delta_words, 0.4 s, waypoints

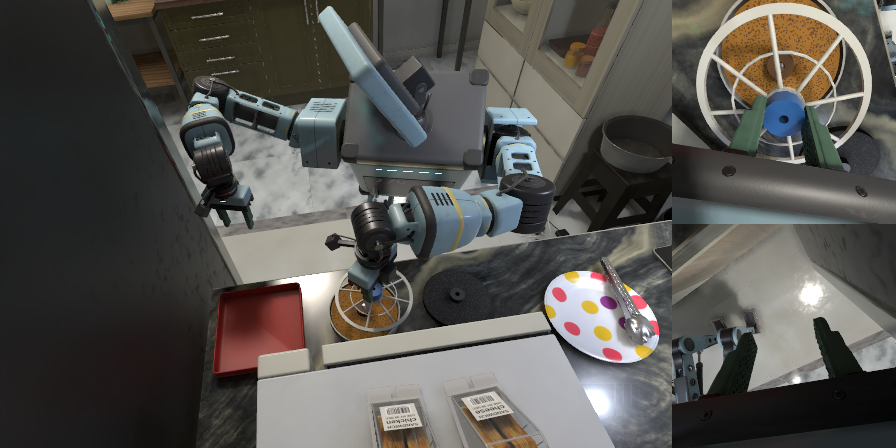R -320 737 665, 0 100 0, -98 0 19, 56. L 23 721 435, 0 100 0, 59 0 81, 34. Base. Camera 1703, -6 75 66, 100 8 0

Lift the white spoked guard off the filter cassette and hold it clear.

R right 0 tipaway 0 L right 0 tipaway 0 close 10 B500501503
